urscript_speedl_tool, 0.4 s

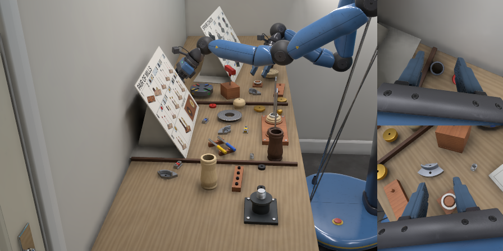R 283 727 1953, -46 68 -57, -78 0 63, 46. L -107 717 1829, -70 71 -8, -11 1 99, 56. Base. Camera 1614, -2 45 89, 100 4 0

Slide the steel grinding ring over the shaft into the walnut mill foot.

speedl(in_tool([0.000, 0.001, 0.001, 0.00, 0.00, 0.00]), a=5) # right
rq_move(130) # right
speedl(in_tool([0.006, 0.003, 0.009, -0.01, 0.00, 0.01]), a=5) # left
rq_move(103) # left
set_base([0.000, 0.000, 0.000])
